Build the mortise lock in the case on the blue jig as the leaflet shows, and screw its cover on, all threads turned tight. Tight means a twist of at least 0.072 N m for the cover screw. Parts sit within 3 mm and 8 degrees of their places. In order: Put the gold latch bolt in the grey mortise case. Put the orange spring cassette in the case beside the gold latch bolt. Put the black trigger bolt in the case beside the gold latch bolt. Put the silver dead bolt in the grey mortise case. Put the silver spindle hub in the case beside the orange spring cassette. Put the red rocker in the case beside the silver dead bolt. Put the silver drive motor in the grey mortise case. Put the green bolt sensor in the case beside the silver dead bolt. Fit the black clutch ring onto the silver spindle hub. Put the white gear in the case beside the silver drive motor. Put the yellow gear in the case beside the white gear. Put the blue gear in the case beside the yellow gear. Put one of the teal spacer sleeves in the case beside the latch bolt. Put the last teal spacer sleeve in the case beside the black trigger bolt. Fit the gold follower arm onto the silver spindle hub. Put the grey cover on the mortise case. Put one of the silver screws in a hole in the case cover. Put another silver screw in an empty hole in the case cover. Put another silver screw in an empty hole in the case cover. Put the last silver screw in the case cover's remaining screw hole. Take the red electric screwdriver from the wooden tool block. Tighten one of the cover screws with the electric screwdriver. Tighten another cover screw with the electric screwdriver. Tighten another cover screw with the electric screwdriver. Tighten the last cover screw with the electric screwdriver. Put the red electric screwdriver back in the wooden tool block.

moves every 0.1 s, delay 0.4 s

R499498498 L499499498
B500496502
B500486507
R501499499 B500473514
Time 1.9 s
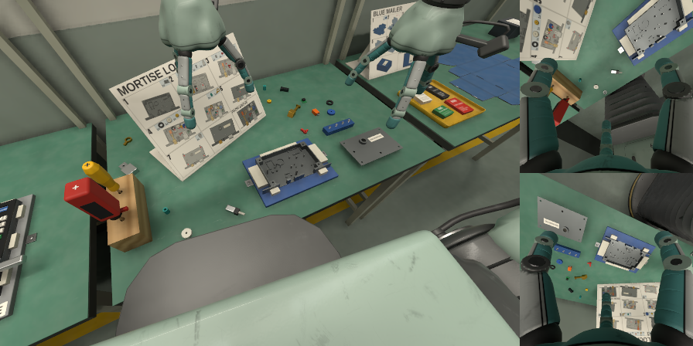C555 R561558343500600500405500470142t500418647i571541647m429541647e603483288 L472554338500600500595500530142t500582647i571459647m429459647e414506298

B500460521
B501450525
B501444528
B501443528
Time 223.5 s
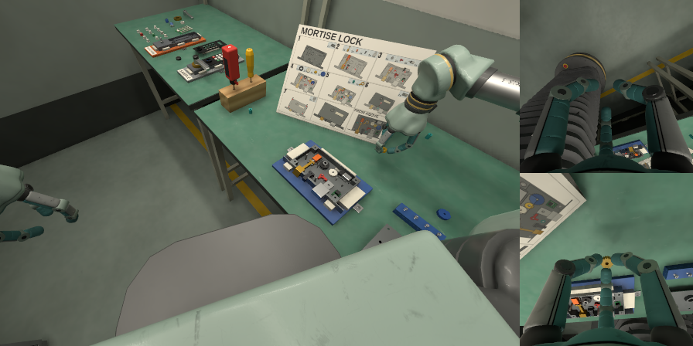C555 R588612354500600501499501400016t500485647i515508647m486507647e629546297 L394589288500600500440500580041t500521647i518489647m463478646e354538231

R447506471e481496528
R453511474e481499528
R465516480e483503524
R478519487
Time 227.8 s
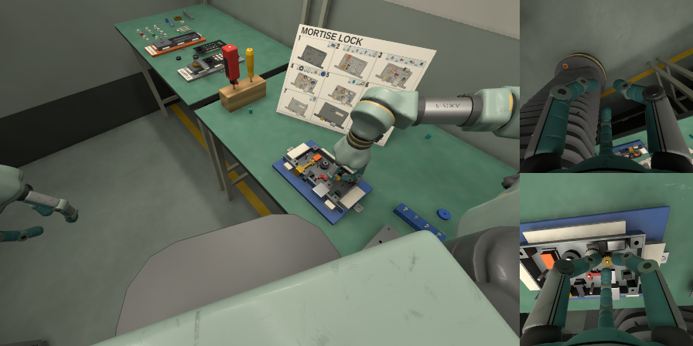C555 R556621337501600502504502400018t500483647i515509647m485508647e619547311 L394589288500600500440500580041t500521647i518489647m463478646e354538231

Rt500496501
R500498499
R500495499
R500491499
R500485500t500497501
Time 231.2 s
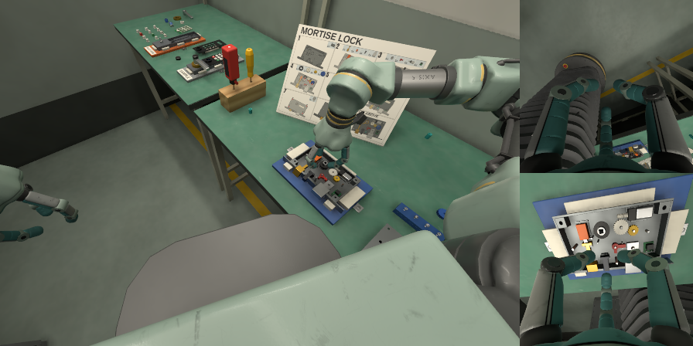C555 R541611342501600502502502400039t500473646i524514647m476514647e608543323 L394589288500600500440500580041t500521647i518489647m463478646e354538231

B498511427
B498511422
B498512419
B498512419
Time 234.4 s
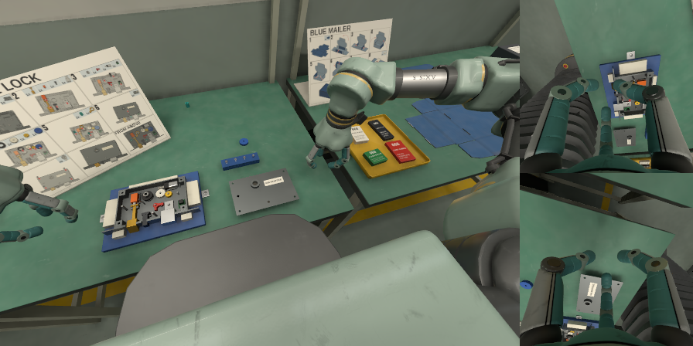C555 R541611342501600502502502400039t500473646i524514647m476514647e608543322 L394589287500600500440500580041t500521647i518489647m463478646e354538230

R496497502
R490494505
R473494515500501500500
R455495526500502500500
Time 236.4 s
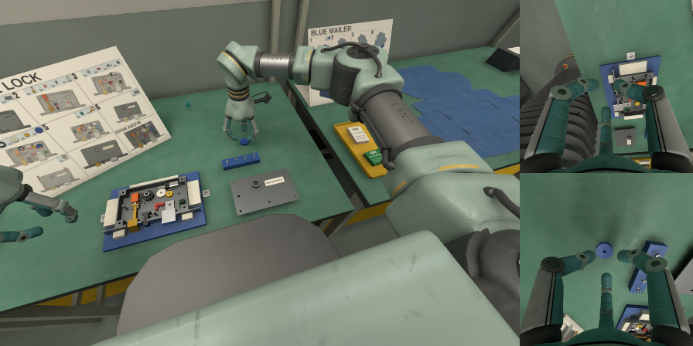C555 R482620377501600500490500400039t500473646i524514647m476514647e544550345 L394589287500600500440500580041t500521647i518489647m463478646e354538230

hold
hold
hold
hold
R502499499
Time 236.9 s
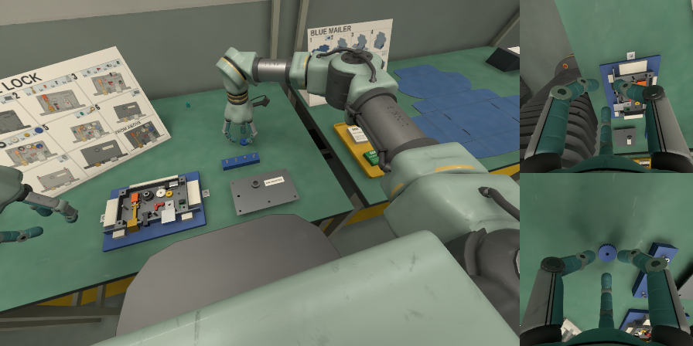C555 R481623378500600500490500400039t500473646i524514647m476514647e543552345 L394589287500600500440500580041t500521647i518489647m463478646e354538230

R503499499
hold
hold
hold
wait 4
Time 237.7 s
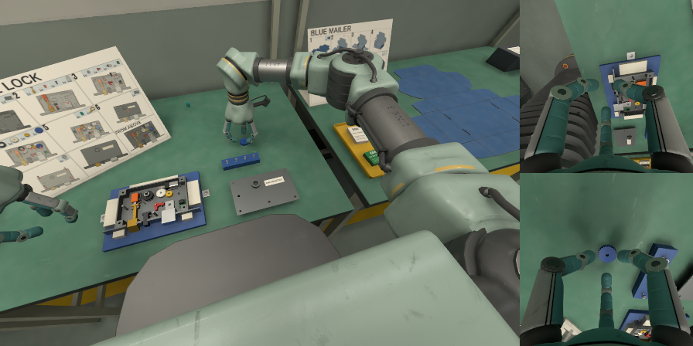C555 R481623378500600500490500400039t500473646i524514647m476514647e543552345 L394589287500600500440500580041t500521647i518489647m463478646e354538230

R502499499
R504501499
R506502499499501500500
R505504499
R504506499
R502507499
R501507499
R501507499
R501507499
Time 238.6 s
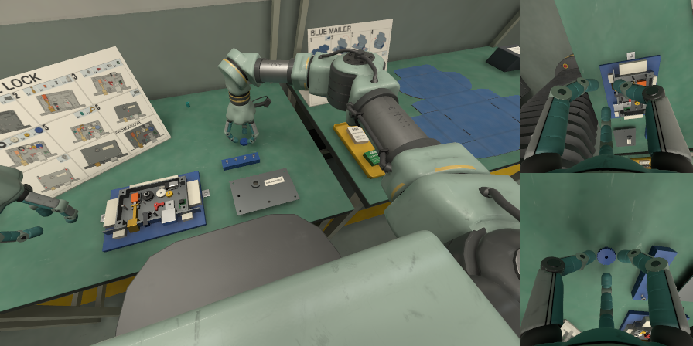C555 R482624378500600500490500401039t500473646i524514647m476514647e544553345 L394589287500600500440500580041t500521647i518489647m463478646e354538230

R502506499
hold
hold
R501499499
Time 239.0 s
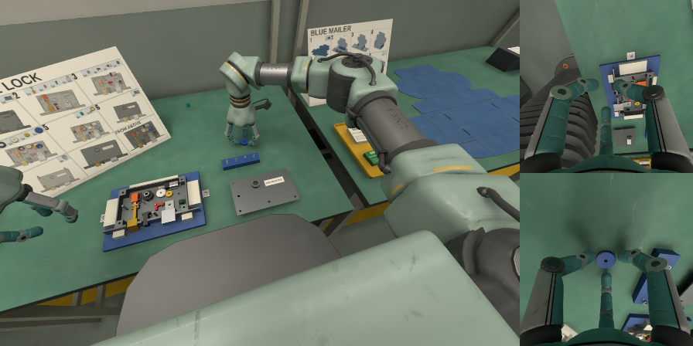C555 R482626378500600499489499401039t500473646i524514647m476514647e543554345 L394589287500600500440500580041t500521647i518489647m463478646e354538230

hold
hold
hold
hold
hold
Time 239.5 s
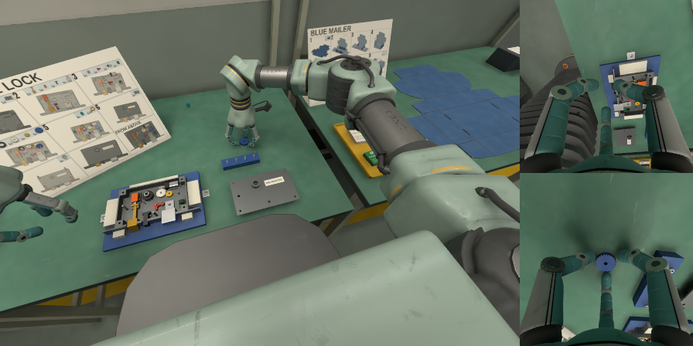C555 R482628378500600499489499401039t500473646i524514647m476514647e543555345 L394589288500600500440500580041t500521647i518489647m463478646e354538231

Rt500503500i497498500m503498500
Rt500504500i495497500m504497500
R502499500t500504500m504497500
Rt500504500i495497500m504497500
Rt500504500i495497500m505498500
Rt500499500i499499500m501500500
R501500499t500503498i495497497m505497497
R501501499t500505498i493496496m507496496
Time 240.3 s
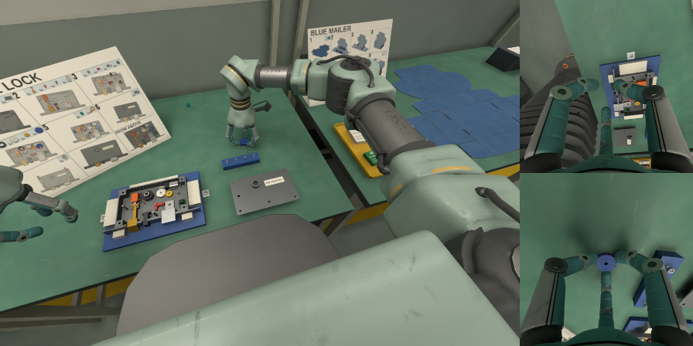C555 R482628378500600499489499401030t500477646i520511647m480511647e543555345 L394589288500600500440500580041t500521647i518489647m463478646e354538231

Rm506497497
Ri494497498
hold
R501501499
hold
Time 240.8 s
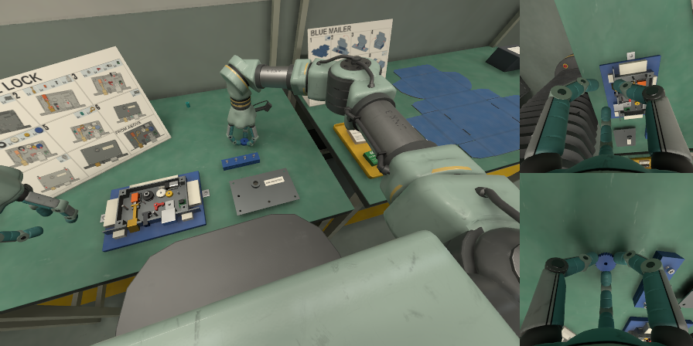C555 R482628378500600500489500401027t500478646i518510646m482510646e543555345 L394589288500600500440500580041t500521647i518489647m463478646e354538231

hold
hold
hold
Rt500501500i499499500m501500500
hold
hold
Rm502499500
hold
Ri499500500
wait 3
R502500499
R502499499
R502497499
R502494498
R501491498
R501489499t500501500
R501490499
hold
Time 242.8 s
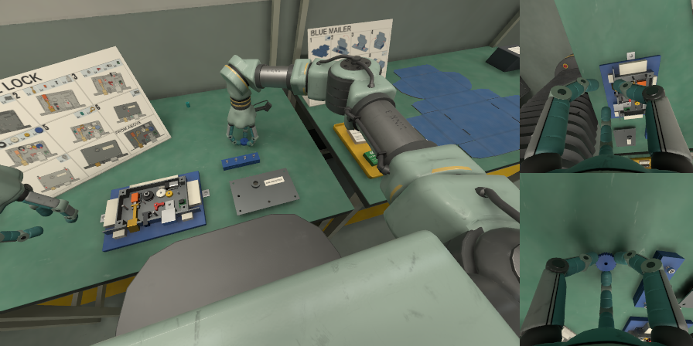C555 R482628378500600499489499401028t500477647i519511647m481511647e543555345 L394589288500600500440500580041t500521647i518489647m463478646e354538231

hold
hold
hold
R501497499
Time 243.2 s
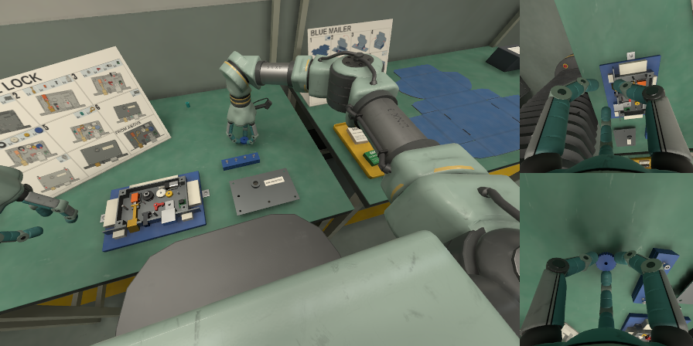C555 R482625378500600499489500401028t500477647i519511647m481511647e544554345 L394589287500600500440500580041t500521647i518489647m463478646e354538230

R501493499
R500485498
R498476496501501501500
R491468487501502501500
R483465477501504501500
R474472465501505501500
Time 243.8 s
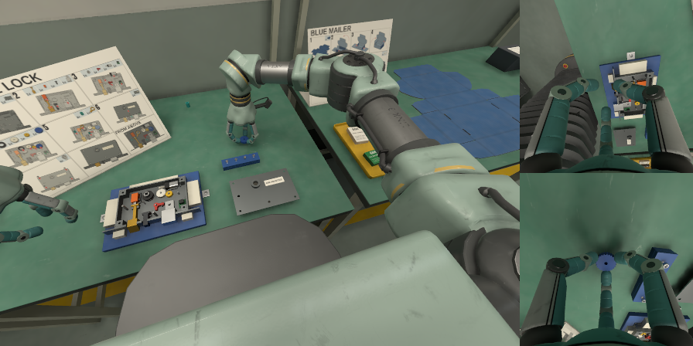C555 R482624378500600499489499401028t500477647i519511647m481511647e544553345 L394589287500600500440500580041t500521647i518489647m463478646e354538230

R468480458501505501500
R464489453501505501500
R463494451501505501500
R462497450501505501500
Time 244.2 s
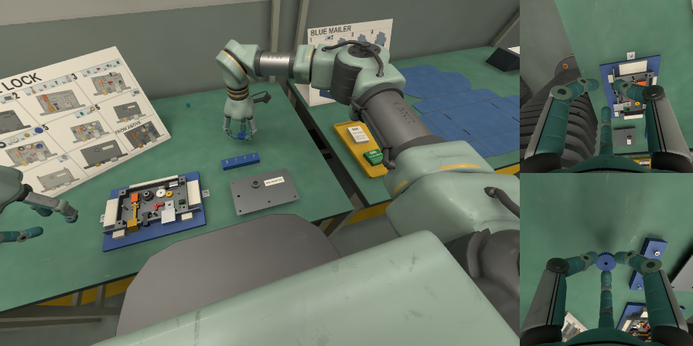C555 R479616375499600500487500401028t500477647i519511647m481511647e544547345 L394589287500600500440500580041t500521647i518489647m463478646e354538230

R462499449501506501500
R461499449502506501500
R461499449502505501500
R461499449502505502500
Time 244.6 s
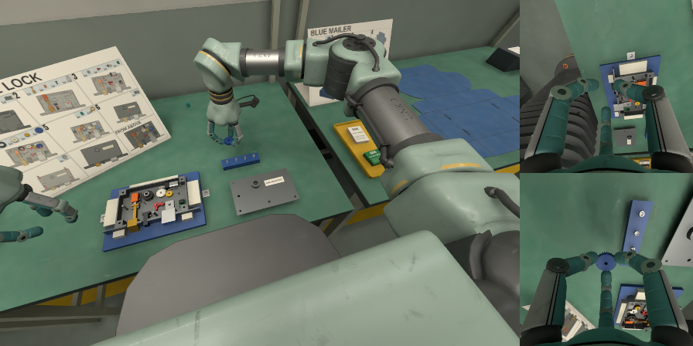C555 R470612363499600502483501402028t500477647i519511647m481511647e539546345 L394589287500600500440500580041t500521647i518489647m463478646e354538230

R462499450501505502500
R462500450501506502500
R463501451501506501500
R465506453501505501500
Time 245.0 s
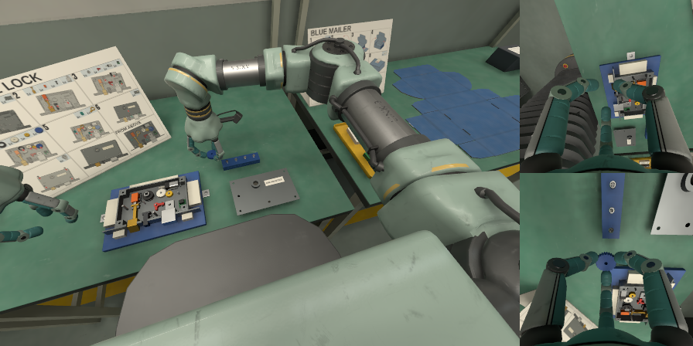C555 R459612348498600503477503403028t500477647i519511647m481511647e530547344 L394589288500600500440500580041t500521647i518489647m463478646e354538231

R469511459
R477516469501502501500
R486518480
R494515490
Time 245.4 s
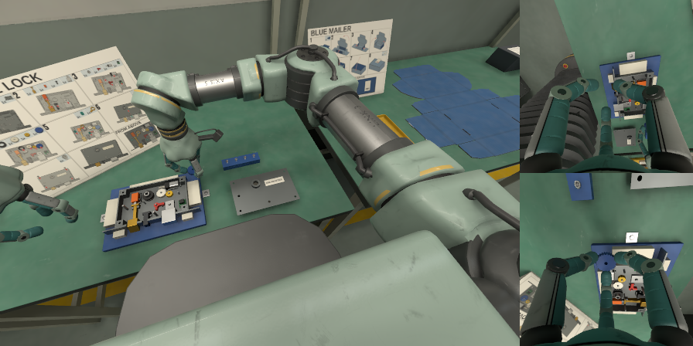C555 R447613334497600505471504404028t500477647i519511647m481511647e519549341 L394589288500600500440500580041t500521647i518489647m463478646e354538231

R498510496
R500505498
hold
R501500499
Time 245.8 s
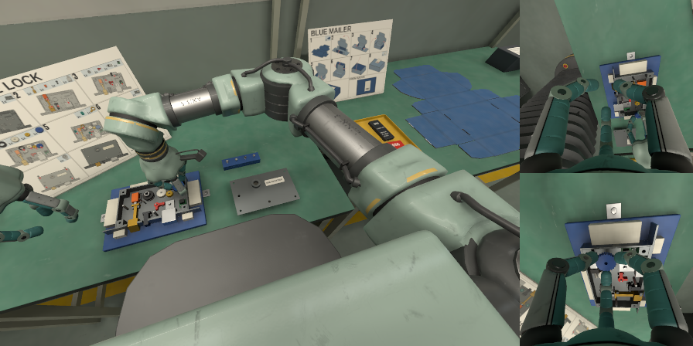C555 R439617324497600506469505405028t500477647i519511647m481511647e509552337 L395589288500600500440500580041t500521647i518489647m463478646e355538231

hold
hold
hold
hold
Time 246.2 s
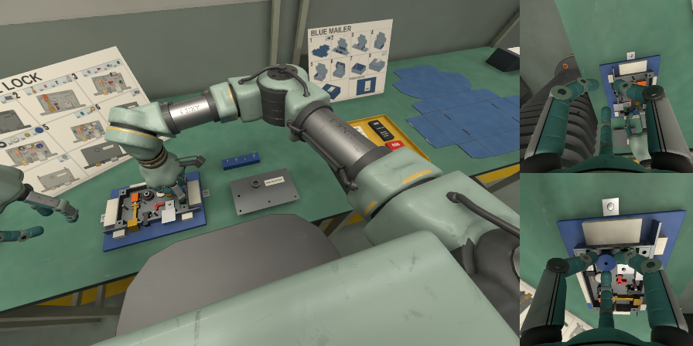C555 R438620322496600506468505405028t500477647i519511647m481511647e508554336 L395589288500600500440500580041t500521647i518489647m463478646e355538231

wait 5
R500499499501501500500
R500500499
R500501499
R501502499
R501503499
R501503499
hold
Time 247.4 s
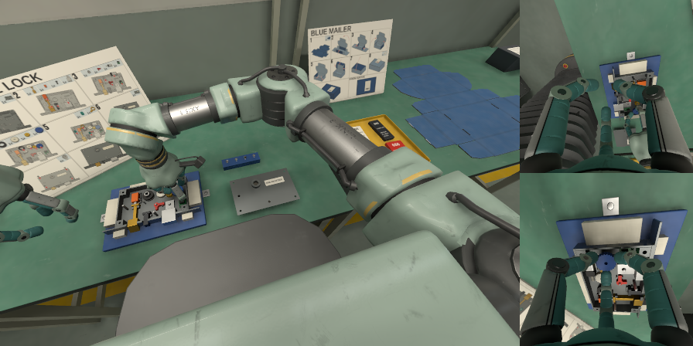C555 R438620322496600507468505405028t500477647i519511647m481511647e508554336 L395589288500600500440500580041t500521647i518489647m463478646e354538231

hold
R502500499
hold
hold
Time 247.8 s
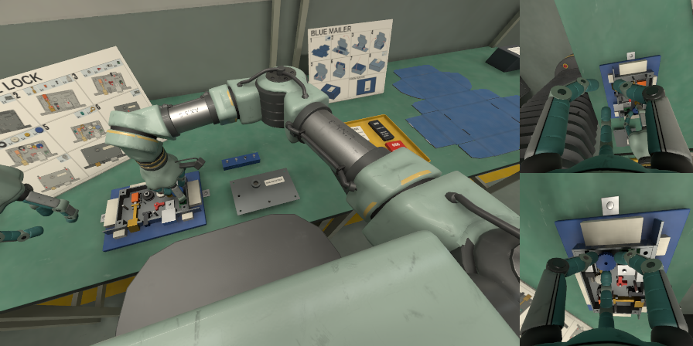C555 R438621322496600507468506406028t500477647i519511647m481511647e508555336 L395589288500600500440500580041t500521647i518489647m463478646e354538231

hold
hold
Rt500501500m501500500
Rt500501500i501500500m501500500
Rt500498500i502501500m498501500
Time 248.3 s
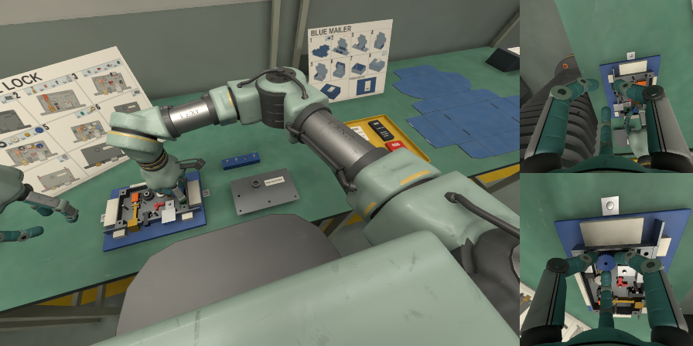C555 R438621322496600507468506406028t500477647i518511647m481511647e508555336 L395589288500600500440500580041t500521647i518489647m463478646e355538231

Rt500496500i504502500m497501500
Rt500496500m497502500
Rt500498500
Ri503502501m498501500
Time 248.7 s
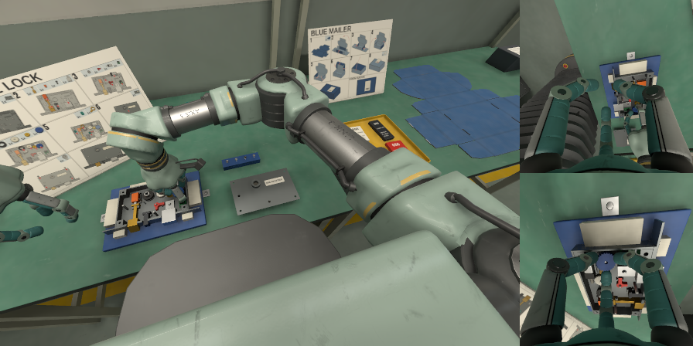C555 R438622322496600507468506406028t500477647i518511647m481511647e508555336 L395589288500600500440500580041t500521647i518489647m463478646e355538231

Ri504503501m497501500
hold
Ri504503502m497502501
R501498500t500499500i505503502
R501496499i505504502
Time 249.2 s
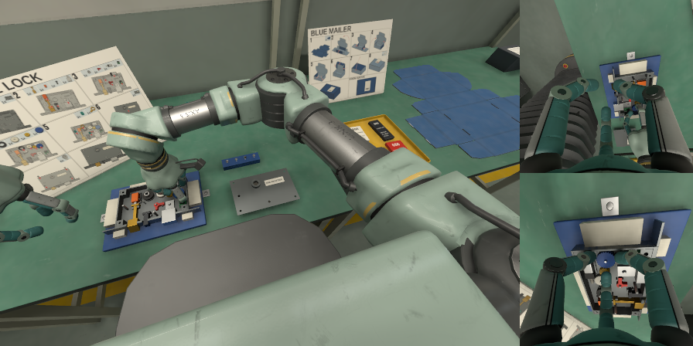C555 R438621322496600507468506406033t500474647i520511646m478512647e508555336 L395589288500600500440500580041t500521647i518489647m463478646e354538231

R501491499
R501486499
R501482499m500500499
R501480500t500501500i500500499
R501483500i498498499m502499500
Rm501499500
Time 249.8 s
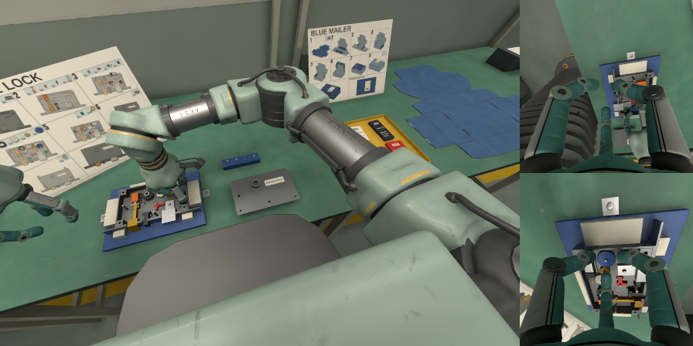C555 R438620322497600507468505406038t500474647i523514647m476514647e508555336 L395589288500600500440500580041t500521647i518489647m463478646e354538231

R501493499i498498500
Rm501500500
hold
hold
